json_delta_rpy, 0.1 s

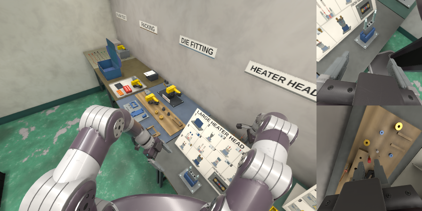R 448 -544 80, -3 -6 -100, -95 32 1, 25. L 317 -32 151, -29 -63 -72, -91 42 0, 94. Base. Camera 25 -1 807, 73 1 -69, 1 -100 0

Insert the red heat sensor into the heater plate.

{"right": {"position": {"x": -0.1, "y": -0.2, "z": -6.1}, "grip": 0.24}}
